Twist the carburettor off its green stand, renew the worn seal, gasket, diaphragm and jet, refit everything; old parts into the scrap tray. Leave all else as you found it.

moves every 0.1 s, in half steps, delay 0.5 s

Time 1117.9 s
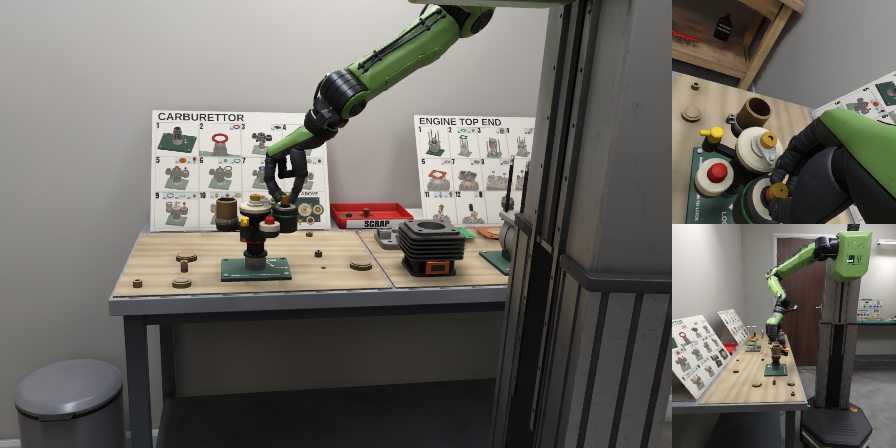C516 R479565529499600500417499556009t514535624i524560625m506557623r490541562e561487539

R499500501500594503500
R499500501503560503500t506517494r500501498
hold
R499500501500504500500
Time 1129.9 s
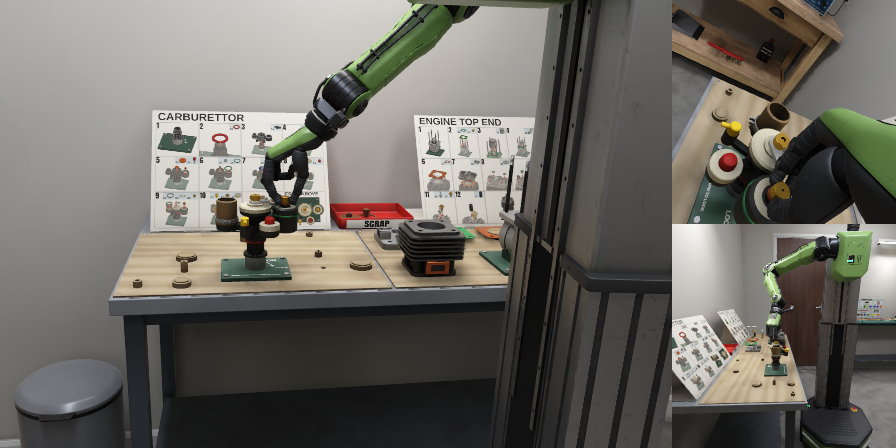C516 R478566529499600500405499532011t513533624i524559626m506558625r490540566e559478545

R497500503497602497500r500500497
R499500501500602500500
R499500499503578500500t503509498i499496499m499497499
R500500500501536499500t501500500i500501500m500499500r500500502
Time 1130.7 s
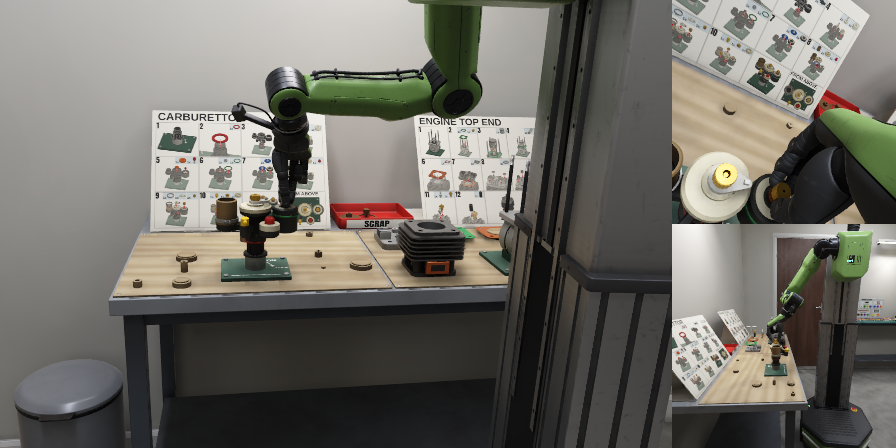C516 R478566529498600496530505595009t512534624i524558625m506558624r490540559e545514517

R500500500499410501500
R501500499501400501500t501499500i500501500r500500502
R500500497506400503500t502500500i500501500m500501501r500500503
R500500497507400504500t502500500r500500504
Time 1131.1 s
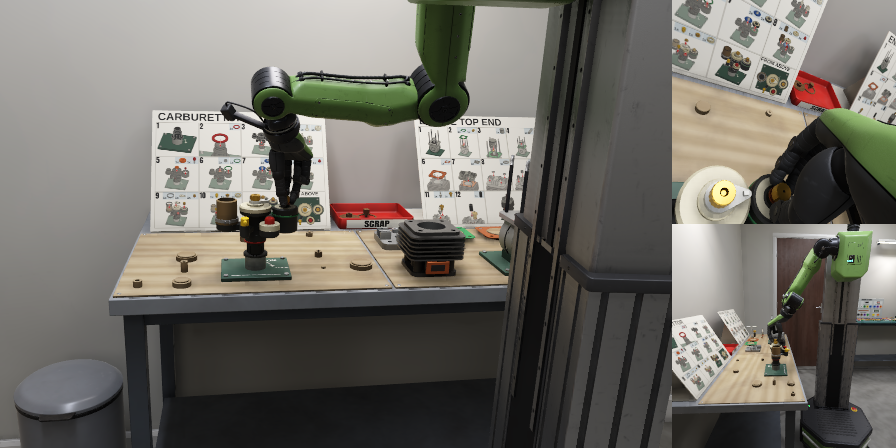C516 R478566529498600496532505595014t512531624i524561625m507560624r490540561e545514517

R500500497506400505500m500501501
R501500499503398506500t501500500m500501500
R501498499500398503500r500500501
R500498500500398500500
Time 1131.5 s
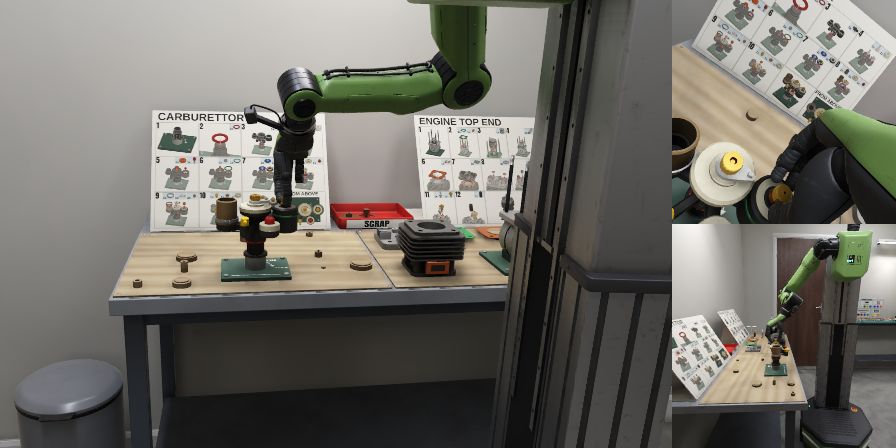C516 R478566529501600496466504594018t513529624i524563625m506562624r490540562e559501528

R500498500499422499500t501505500i500495500m500495500
R500498500497466500500
Rt500505500i500495500m500495500
Rt500503499i500500499m500500499
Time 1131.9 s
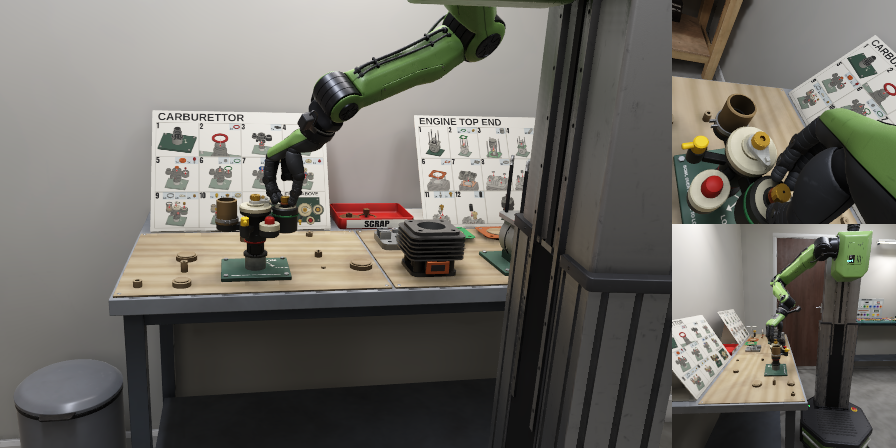C516 R478566529499600501410499544019t514530624i524564625m507564625r490540565e558477545

R500500500500524500500t501508497i499498498m500499498r500500498
R497502500501564501500t502514495i499495498m499495497r500500497
R499502499501590501500t502515495i499493498m499494498
R499500499500598500500t503516495r500500497
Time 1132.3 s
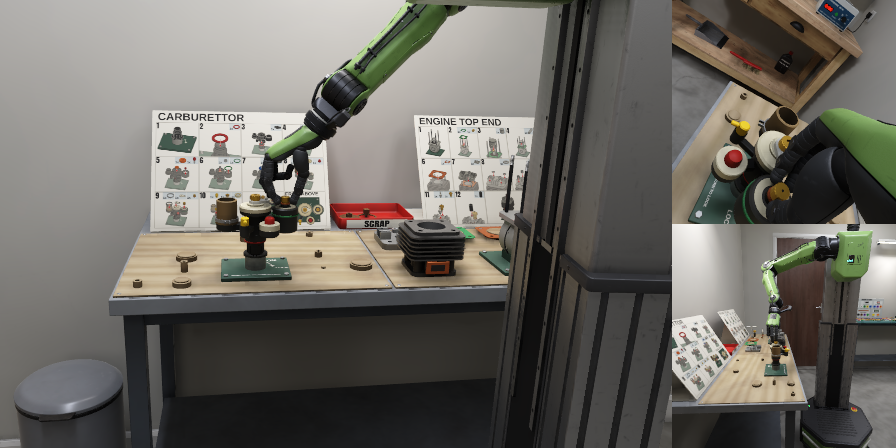C516 R478566529499600499400499501013t515532625i524560625m507560625r490540566e551467551

R496500499498602496500i499493498r500500497
R494500500494602495500t504515495
R494500500493600496500r500500497
R496500502493600496500m500496498
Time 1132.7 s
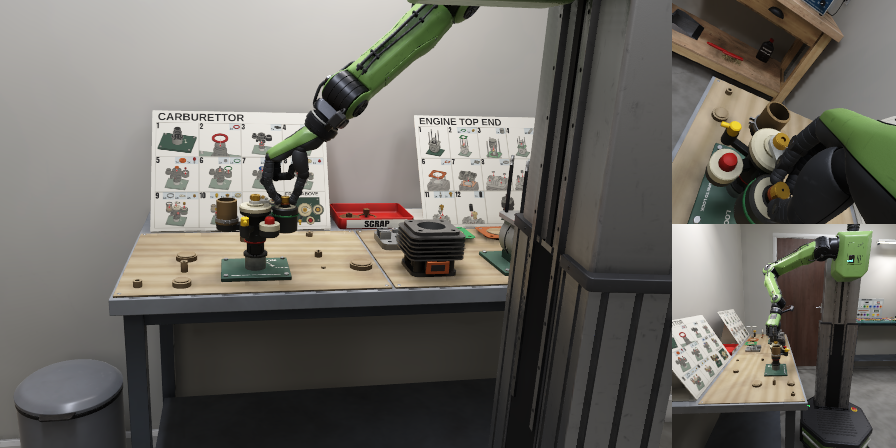C516 R478566529499600500405499532009t513534624i523559624m506557623r490540564e559478544

R497500503496602499500
R499500501500602500500t506516495r500501498
R497500500501580499500t503508498i499497499m500498499r500500499
R497500500501538499500t499500500i499500500m500501500r500500501
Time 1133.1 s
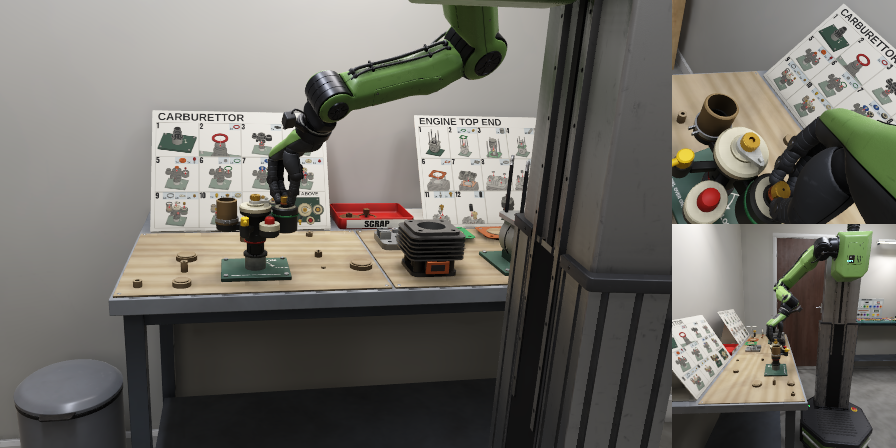C516 R478566529501600497453503588008t513534624i524558625m506557624r490540560e558502527

Rt500498500i500501500m500502500
Rt501497500i500502500m500503500
Rt501498500i500503500
Ri500502500
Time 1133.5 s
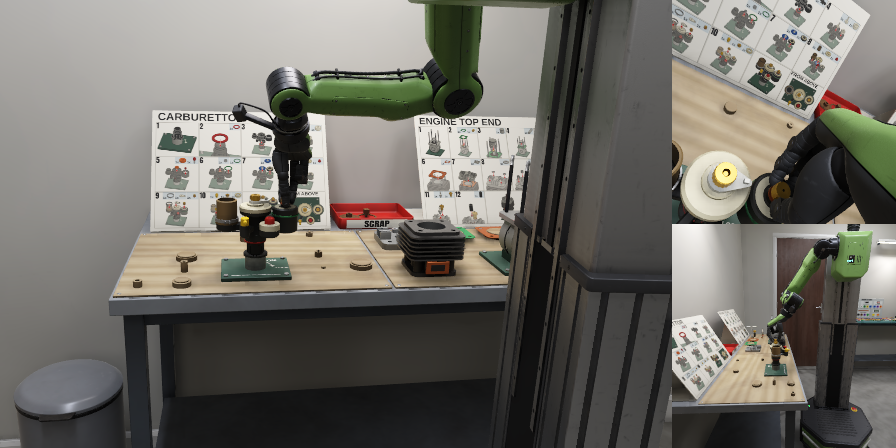C516 R478566529498600495525505597008t513535624i524558625m506557624r490541558e545514517

hold
R501500501499478499500
R500500503499438499500
R501500501500410500500m500501500
